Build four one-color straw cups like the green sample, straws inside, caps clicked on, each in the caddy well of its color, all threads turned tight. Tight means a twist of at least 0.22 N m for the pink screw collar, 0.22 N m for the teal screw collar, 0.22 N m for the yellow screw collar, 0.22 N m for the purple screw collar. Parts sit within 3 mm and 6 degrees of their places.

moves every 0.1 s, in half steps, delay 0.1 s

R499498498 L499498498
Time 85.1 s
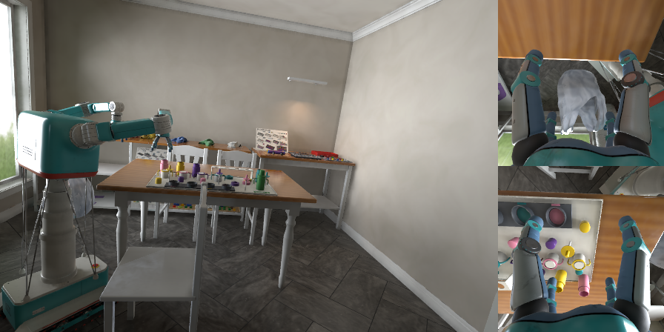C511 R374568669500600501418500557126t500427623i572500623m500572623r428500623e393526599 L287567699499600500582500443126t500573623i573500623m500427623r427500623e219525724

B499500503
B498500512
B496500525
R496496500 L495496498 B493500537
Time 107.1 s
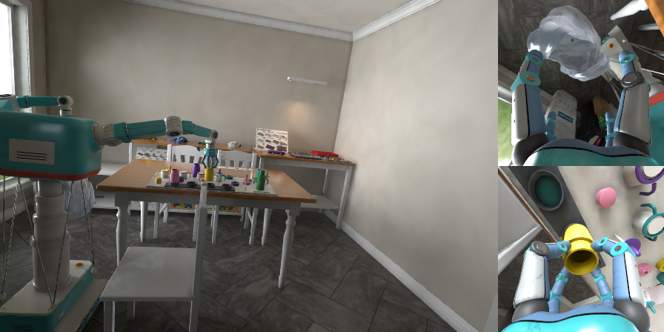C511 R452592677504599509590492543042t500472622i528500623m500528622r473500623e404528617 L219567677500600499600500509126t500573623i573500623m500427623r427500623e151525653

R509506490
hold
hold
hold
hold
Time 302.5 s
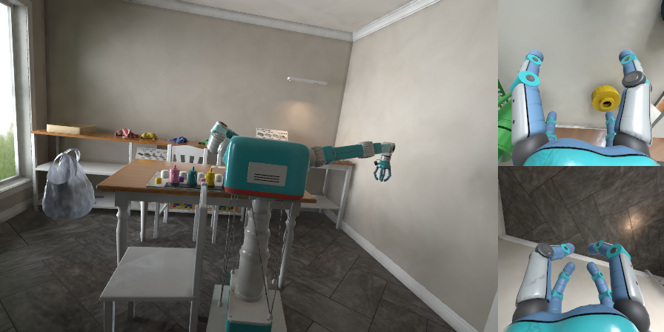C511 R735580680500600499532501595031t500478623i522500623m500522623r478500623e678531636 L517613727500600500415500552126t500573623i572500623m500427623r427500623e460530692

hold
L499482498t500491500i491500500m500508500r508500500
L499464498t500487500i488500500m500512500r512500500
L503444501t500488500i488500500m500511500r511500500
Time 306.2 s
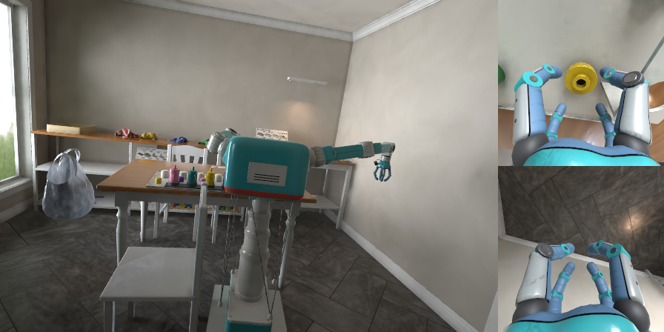C511 R735580680500600499532501595031t500478623i522500623m500522623r478500623e678531636 L526615742500600500408500540075t500544623i544500623m500456623r456500623e477539693

L501536497
L499526498
L500514500
hold
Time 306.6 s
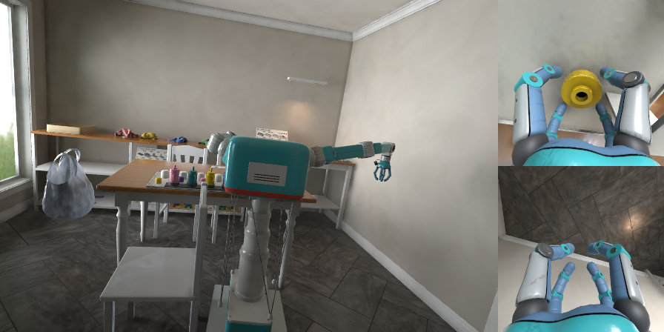C511 R735580680500600499532501595031t500478623i522500623m500522623r478500623e678531636 L526623742500600500408500540075t500544623i544500623m500456623r456500623e478546693

hold
L499496498t500496500i496500500m500504500r504500500
Lt500495500i495500500m500505500r505500500
Lt500495500i495500500m500505500r505500500
Lt500495500i495500500m500505500r505500500
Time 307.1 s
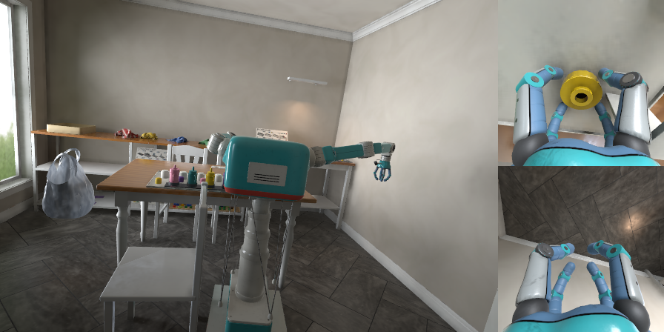C511 R735580680500600499532501595031t500478623i522500623m500522623r478500623e678531636 L526623743500600500408500540068t500540623i541500623m500459623r459500623e478546693

Lt500495500i495500500m500505500r505500500
Lt500495500i495500500m500505500r505500500
Lt500495500i495500500m500505500r505500500
Lt500495500i495500500m500506500r505500500
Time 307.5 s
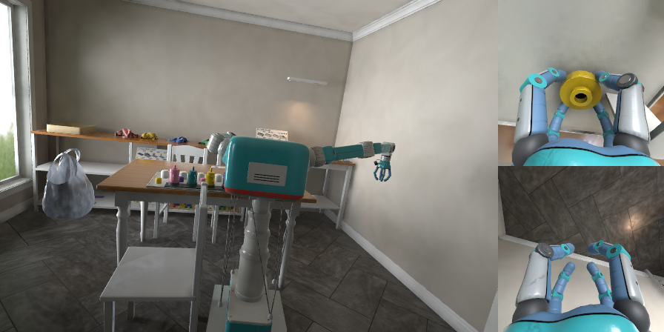C511 R735580680500600499532501595031t500478623i522500623m500522623r478500623e678531636 L526623743500600500408500540058t500535623i536500623m500464623r464500623e478546693

Lt500499500i499500500m500502500r502500500
Lt500487496i481500494m500520494r520500494
Lt500474489i464500483m500537482r536500483
Lt500466482i455500472m500546471r545500471
Li456500473r544500472
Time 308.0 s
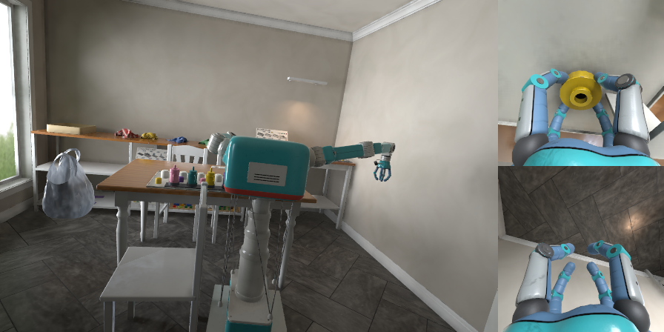C511 R735580680500600499532501595031t500478623i522500623m500522623r478500623e678531636 L526623743500600500408500540053t500533623i533500623m500466623r467500623e478546693

Lt500468483r543500473
Lm500544473
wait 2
L499480498
L499458498
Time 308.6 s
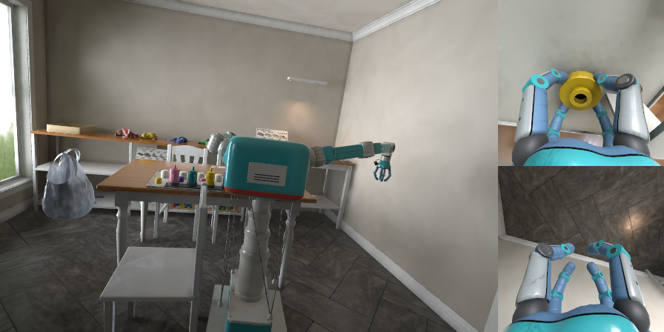C511 R735580680500600499532501595031t500478623i522500623m500522623r478500623e678531636 L526622742500600500408500540052t500532622i533500622m500466623r467500622e478546693

L499432496
L492416490
L469418469500496500500
L444434445500492500500
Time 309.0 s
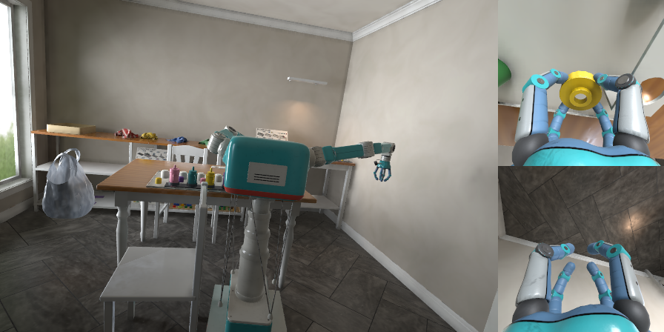C511 R735580680500600499532501595031t500478623i522500623m500522623r478500623e678531636 L525608741500600500408500540052t500532622i533500622m500466623r467500622e475537693

L428452431500492500500e401428483
L422466425497492499500e404434473
L421472424497490499500e406448468
L420472422498490501500e407456461
